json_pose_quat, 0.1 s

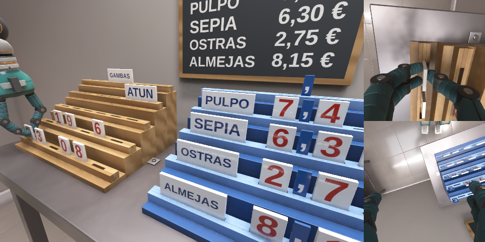R 422 -121 417, 0 0 -100, 0 100 0, 126, tips 0 -75 146, 12 74 147, -12 74 147. L 194 650 58, 9 3 -100, 96 27 9, 3, tips 0 10 146, 12 -10 147, -12 -10 147. Base. Head 45 19. Camera 174 66 221, 67 67 -32, 71 -71 0
{"right": {"position": [0.422, -0.121, 0.417], "rotation": [0.000, 0.000, -1.000, -0.002], "gripper": 0.126, "thumb": [0.000, -0.075, 0.146], "index": [0.012, 0.074, 0.147], "middle": [-0.012, 0.074, 0.147]}, "left": {"position": [0.194, 0.650, 0.058], "rotation": [0.028, 0.602, 0.797, 0.037], "gripper": 0.003, "thumb": [0.000, 0.010, 0.146], "index": [0.012, -0.010, 0.147], "middle": [-0.012, -0.010, 0.147]}, "base": [0.000, 0.000, 0.000], "head": [0.784, 0.324]}

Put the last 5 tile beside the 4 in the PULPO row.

{"left": {"position": [0.193, 0.650, 0.074], "rotation": [0.014, 0.603, 0.798, 0.021], "gripper": 0.000, "thumb": [0.000, 0.005, 0.143], "index": [0.012, -0.005, 0.145], "middle": [-0.012, -0.005, 0.145]}}
